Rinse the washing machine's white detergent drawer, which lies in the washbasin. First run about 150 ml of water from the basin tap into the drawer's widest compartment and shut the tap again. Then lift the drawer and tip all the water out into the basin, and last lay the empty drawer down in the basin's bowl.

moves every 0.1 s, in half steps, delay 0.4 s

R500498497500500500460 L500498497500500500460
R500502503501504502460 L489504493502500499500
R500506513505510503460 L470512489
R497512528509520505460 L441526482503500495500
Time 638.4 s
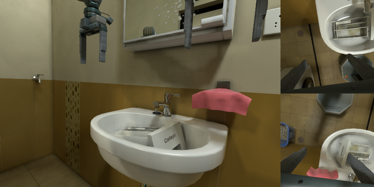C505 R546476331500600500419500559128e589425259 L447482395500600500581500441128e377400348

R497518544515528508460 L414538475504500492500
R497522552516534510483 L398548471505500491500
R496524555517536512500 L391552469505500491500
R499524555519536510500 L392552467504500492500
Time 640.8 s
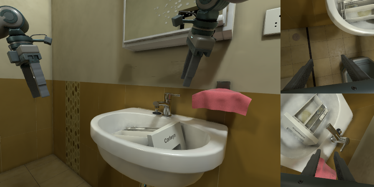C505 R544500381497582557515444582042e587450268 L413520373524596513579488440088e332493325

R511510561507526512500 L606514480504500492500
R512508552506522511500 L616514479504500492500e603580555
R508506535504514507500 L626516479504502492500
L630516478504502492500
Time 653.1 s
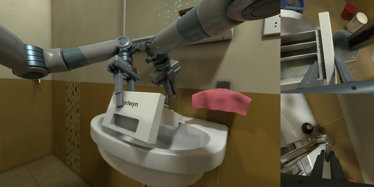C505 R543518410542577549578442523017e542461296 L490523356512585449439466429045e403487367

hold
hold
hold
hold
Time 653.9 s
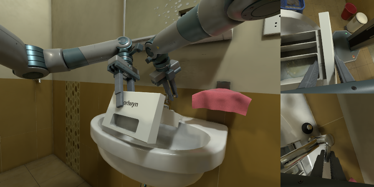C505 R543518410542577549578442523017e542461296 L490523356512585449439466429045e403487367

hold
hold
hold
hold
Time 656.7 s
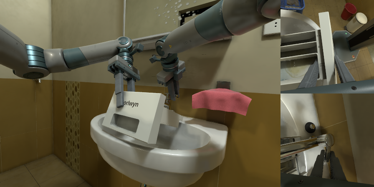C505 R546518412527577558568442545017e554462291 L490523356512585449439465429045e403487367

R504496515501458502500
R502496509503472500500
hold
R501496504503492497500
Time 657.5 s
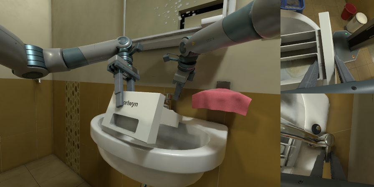C505 R547518415502577563548444567017e560464288 L490523356512585449439465429045e403487367

hold
hold
R501496504
hold
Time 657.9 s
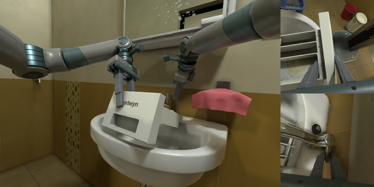C505 R547518415502577563548444567017e560464288 L490523356512585449439465429045e403487367

hold
hold
hold
hold
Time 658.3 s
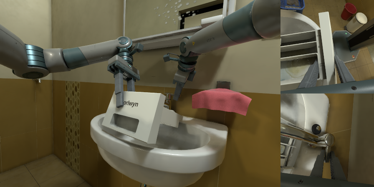C505 R547518415502577563548444567017e560464288 L490523356512585449439465429045e403487367

hold
hold
hold
hold
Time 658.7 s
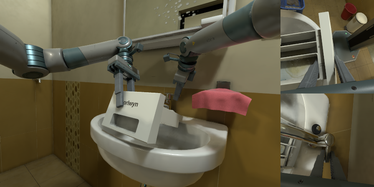C505 R547518415502577563548444567017e560464288 L490523356512585449439465429045e403487367

hold
hold
hold
hold
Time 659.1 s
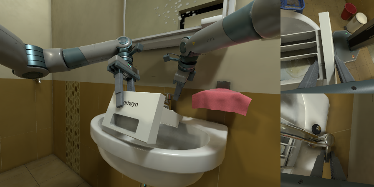C505 R547518415502577563548444567017e560464288 L490523356512585449439465429045e403487367

hold
hold
hold
hold
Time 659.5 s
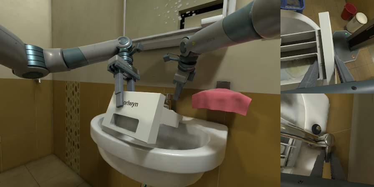C505 R547518415502577563548444567017e560464288 L490523356512585449439465429045e403487367

hold
hold
hold
hold
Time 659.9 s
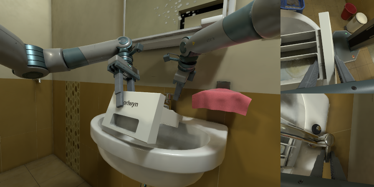C505 R547518415502577563548444567017e560464288 L490523356512585449439465429045e403487367

hold
hold
hold
hold
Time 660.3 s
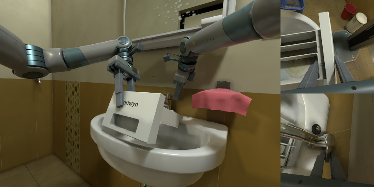C505 R547518415502577563548444567017e560464288 L490523356512585449439465429045e403487367

hold
hold
R500498497500500500500
hold
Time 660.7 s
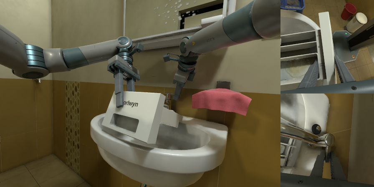C505 R547518415502577563548444567017e560464288 L490523356512585449439465429045e403487367

hold
hold
R499496496500500500500
hold
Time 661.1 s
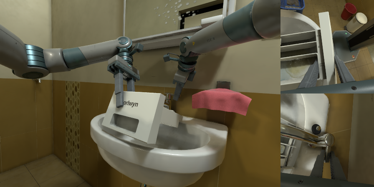C505 R547518415502577563549444567017e560464288 L490523356512585449439465429045e403487367

hold
hold
hold
hold
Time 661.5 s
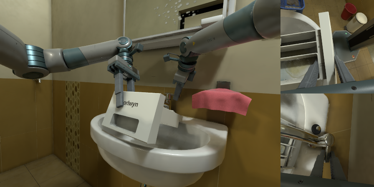C505 R547518415502577563549444567017e561464288 L490523356512585449439465429045e403487367

hold
hold
R501496494500500500525
hold
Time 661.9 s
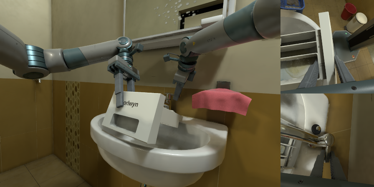C505 R547518415502577563549444567017e561464288 L490523356512585449439465429045e403487367

hold
hold
R501496494
R501484489502494496500
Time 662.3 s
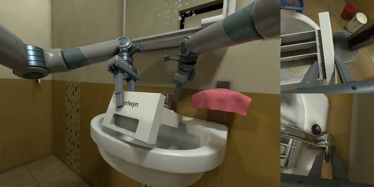C505 R547518415501577563549444567042e561464288 L490523356512585449439465429045e403487367

R499470480502492496500
R501448460502494496500
R499434439
R502434415 L497490490499494496500
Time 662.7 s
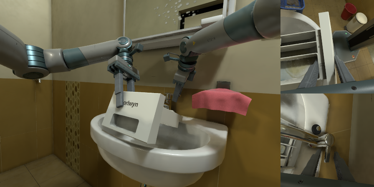C505 R547518415501577563548444567042e561464287 L490523356512585448439465429045e403487367

R505444397 L493486480493488495500
R507456383 L487480469485480494500
R507460374 L485476463476474494500
R508464371500498500500 L488470466472470495500
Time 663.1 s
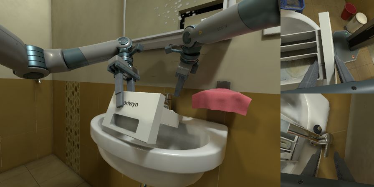C505 R547508406501576564545442568042e572458281 L490523356512585448439465428045e403487367

R508466371 L490466475469470494500
R509466373 L497464487466474497500
R509466376497500500500 L502462499465476498500
R507470393 L508464509463480499500
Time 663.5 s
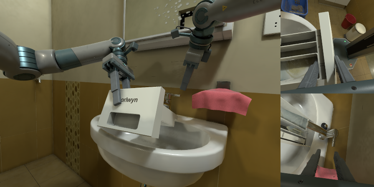C505 R549501385502576565545441568042e588454266 L488520350523577441449457425045e394489365

R507478414 L510462518464480501500
R503486448 L509462524463482502500
R501494473 L512464527463482502500
L513464531463482502500
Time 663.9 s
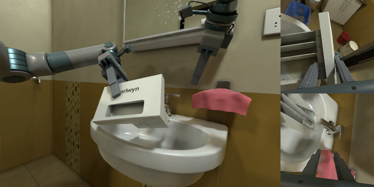C505 R550495364502576565544441568042e599451252 L488514349533562429461441430045e390492363

L512466534463482505500
L514466535463482505500
L514468535463484505500
L514470535461482504500
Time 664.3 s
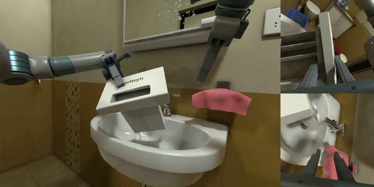C505 R550493358502576564544442568042e602450248 L490508354540545420469424442045e392494363

L512470537461482504500
L511472535461480504500e509508498
L508474535463480505500e506508498
L507476536463480505500
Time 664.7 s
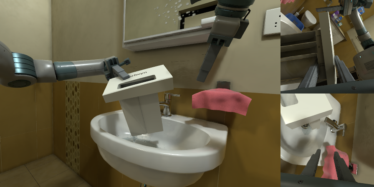C505 R551493358502577564544442568042e602450248 L492502361548526416478411460045e395495363

L507478536463480505500
L508478538463480505500
L508480538463480505500e504534486
L506482539463480505500e509542482
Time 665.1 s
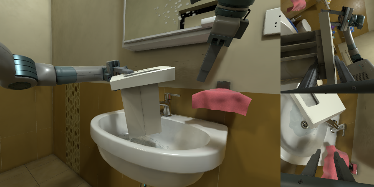C505 R550493358502577564544442568042e602450248 L493498368557508419485403480045e395497362

R500496497 L506484539463480505500e509546480
R500496497502500499500 L504486533467484504500e509538482
L504490523474488503500e508530485
L503492513484492500500e508518491
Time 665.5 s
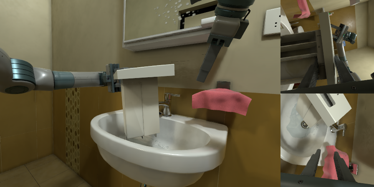C505 R550494358501577564544442568042e602450248 L495495377568490428490401504045e395502360

Le507508496
hold
L499496496500500500500
hold
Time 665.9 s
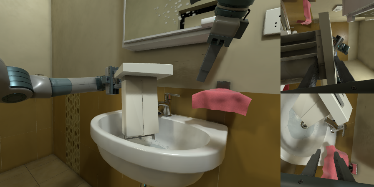C505 R550493358502576565544441568042e602450248 L495494381574482435492402518045e395508357

hold
hold
hold
hold
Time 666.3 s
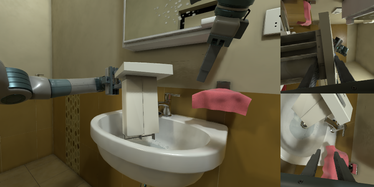C505 R551493358502576565544441568042e602450248 L495494382574482435492402519045e394508357

L502494493
hold
hold
hold
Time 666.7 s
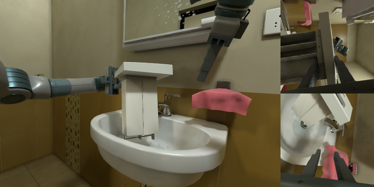C505 R551493358502576565544441568042e602450248 L495494382574482435492402518045e394508357

L505500491505498503500e506506498
L510506484512496508500e501508494
L515514474523494515500e486502496
L518520469529492520500e473490499
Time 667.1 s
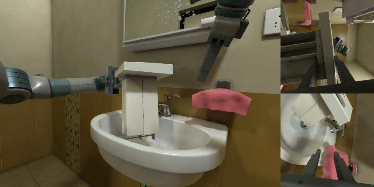C505 R550493358502576565544441568042e602450248 L495494381574482435492402518045e394508357

L522524464535490523500e466482503
L522528464535490523500
L523534462535490523500
L523536465535488523500
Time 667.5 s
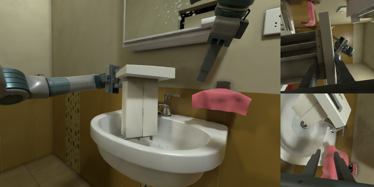C505 R550494358502576564544441568042e602450248 L498497378577496436500400507045e391508356

L525540464536488525500
L524542467536490525500
L526544468536490525500
L528546471535490523500
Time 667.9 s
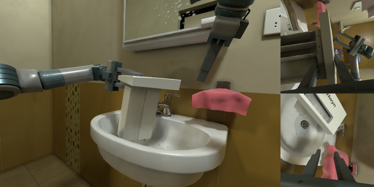C505 R550493358502576565544441568042e602450248 L502503372580522444516402486045e384504356

L529548473533490524500
L532550476535490526500
L535554479535490526500
L534556482535490526500
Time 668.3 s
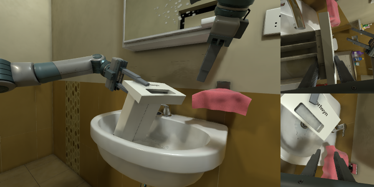C505 R550493358502576565544441568042e602450248 L507512367578546457533412467045e381499357

L534558485535490526500
L532560489535490526500
L530564493536490525500
L529568497536490525500
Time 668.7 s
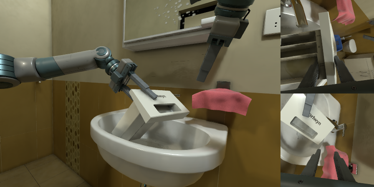C505 R551493358502576565544441568042e602450248 L513522363571566473550427452045e385496360

L523572499536490525500
L518576503535490526500e569516502
L514576504533490524500e568520498
L511572507531490521500e563524494
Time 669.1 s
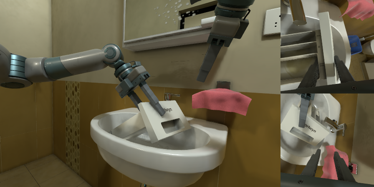C505 R551493358502576565544441568042e602450248 L518534362559580493564448443045e395497362

L505558503521492513500e542524491
L501544502
L499528498
L499518498
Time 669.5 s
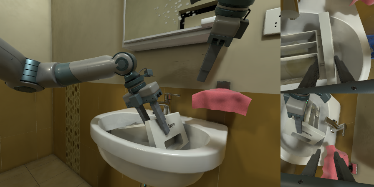C505 R551493358502576565544441568042e602450248 L522548363546588514574471439045e407500362

L499508498
hold
L500498497502500499500
hold
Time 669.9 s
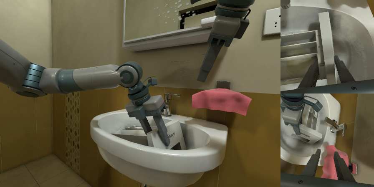C505 R551493358502576565544441568042e602450248 L522555364543588519576476439045e409503361

hold
L499500498500500500527
hold
hold
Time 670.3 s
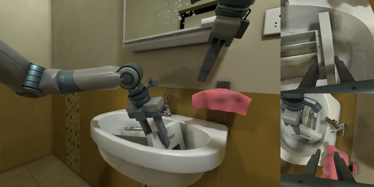C505 R551493358502576565544441568042e602450248 L522556364543588519576476439045e409503361

hold
L499496498
L492482494
L484464490
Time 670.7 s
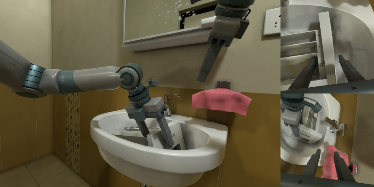C505 R551493358502576565544441568042e602450248 L522556364543588519576476439072e409503361

L470438486
L461420481
L452408480
L447404479
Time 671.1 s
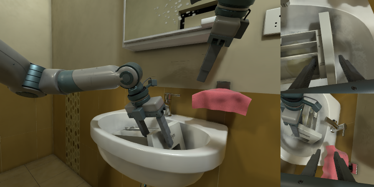C505 R551493358502576565544441568042e602450248 L521553363543588519576476439072e408502361

L436402483e454442517
L428402485
L420402486
L420406486
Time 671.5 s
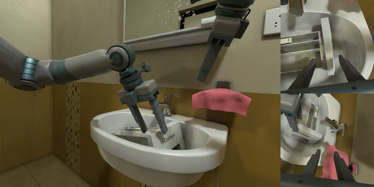C505 R551493358502576565544441568042e602450248 L513539360543588519576476439072e402496364

L432420487
L448436491
L469462494
L486482496
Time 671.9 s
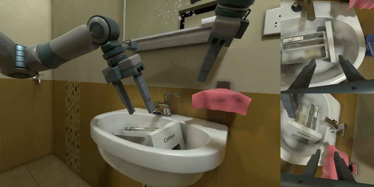C505 R551493358502576565544441568042e602450248 L499522358543588519576476439072e392485365

hold
hold
hold
hold
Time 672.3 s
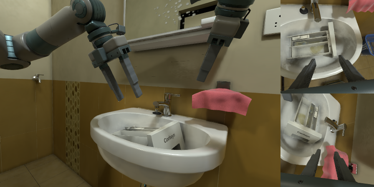C505 R550493358502576565544441568042e602450248 L492513357543588519576476439072e386480365

hold
L500500500
hold
hold
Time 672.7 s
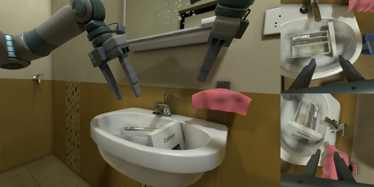C505 R550493358502576565544441568042e602450248 L492513357543588519576476439072e386480366

hold
hold
hold
hold
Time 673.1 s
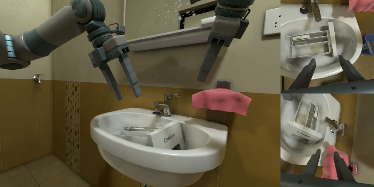C505 R551493358502576565544441568042e602450248 L492514357543588519576476439072e386480365

hold
hold
hold
hold
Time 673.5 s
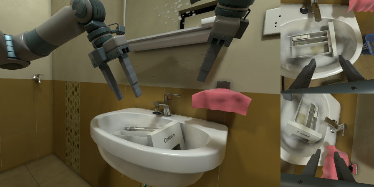C505 R551493358502576565544441568042e602450248 L492514357543588519576476439072e386480365

hold
hold
hold
hold
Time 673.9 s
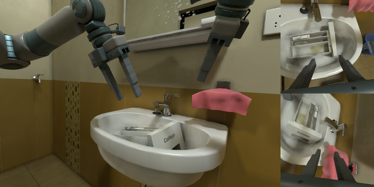C505 R551493358502576565544441568042e602450248 L492514357543588519576476439072e386480365

hold
hold
hold
hold
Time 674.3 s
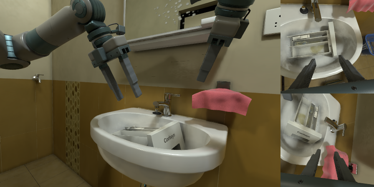C505 R551493358502576565544441568042e602450248 L492514357543588519576476439072e386480365

done
